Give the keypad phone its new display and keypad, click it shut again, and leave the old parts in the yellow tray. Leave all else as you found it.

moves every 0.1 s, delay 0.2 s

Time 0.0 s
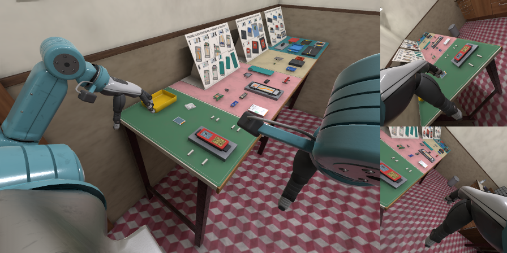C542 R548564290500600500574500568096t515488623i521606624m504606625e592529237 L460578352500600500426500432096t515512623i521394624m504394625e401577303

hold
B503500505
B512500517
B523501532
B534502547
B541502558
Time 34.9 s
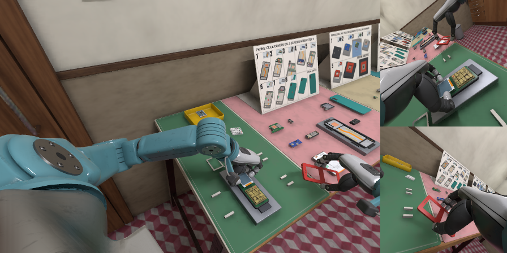C542 R597606320482591537518466592045t515517624i521576626m504576625e609543214 L542614320507599486410501456019t517477607i517431608m506455562e448592325

hold
hold
hold
hold
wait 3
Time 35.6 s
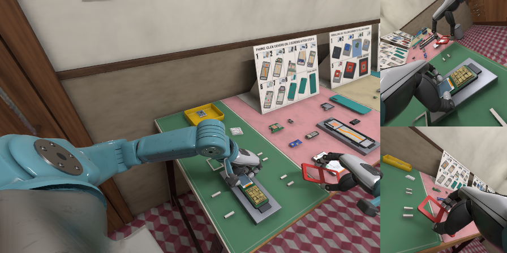C542 R597606320482591537518466592045t515517624i521576626m504576625e609543214 L542615320507599486410501456019t517477607i517431608m506455562e448592325

Lt500498499i501503499
Lt501500500i500501500
L500498499t500501500i500499500
L500497499t500502500i500498500
L500496500t499503500i499497500
L499495501i499497500m500501503
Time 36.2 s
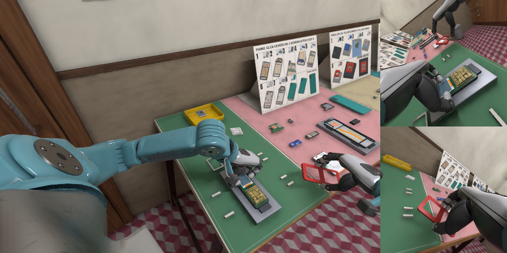C542 R597606320482591537518466592045t515517624i521576626m504576625e609543214 L541614320507599486410501456020t517478607i517430608m506455562e448592325

L497492504500500501500t499506500i499493499m500501506
L493490508501500501500t499504500m500500507
L485491516502500501500m500500506
L477494525503499501500t500501500i500499500m500500506
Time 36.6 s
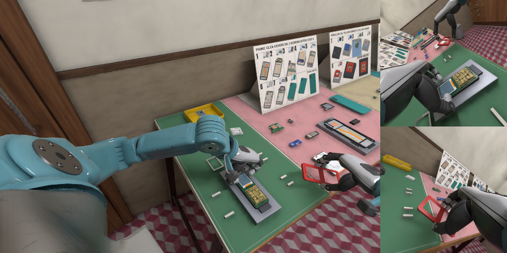C542 R597606320482591537518466592045t515517624i521576626m504576625e609543214 L540611322507599487410500456028t516483607i516423607m506456568e447590327

L473501530504499502500
L472508530504499502500
L475514527503499502500m500500501
L479516523503499502500
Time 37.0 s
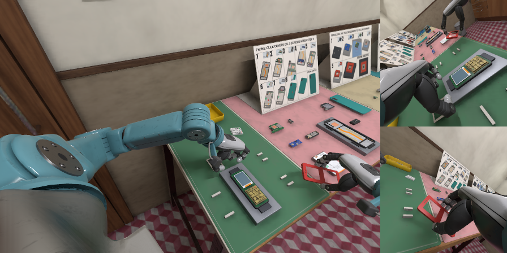C542 R597606320482591537518466592045t515517624i521576626m504576625e609543214 L529611333505600492411501455030t516484607i516422607m506456574e435583329

L487513514
L494509507
L498505502
hold
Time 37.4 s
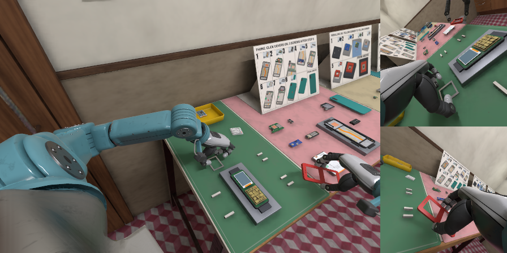C542 R597606320482591537518466592045t515517624i521576626m504576625e609543214 L523616340503600495411500454030t516484607i516422607m506456574e429580328

hold
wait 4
L500503500501500500500
L500507501
L500510501
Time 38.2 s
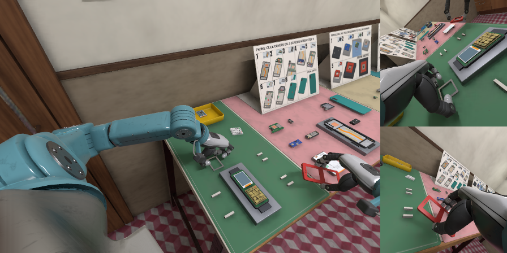C542 R597606320482591537518466592045t515517624i521576626m504576625e609543214 L523617340503600495411500454030t516484607i516422607m506456574e428580328

L500511500500501501500t500498499i500502500
L500508499t500495499i500505500
L500504500
Lt501495500i501505500
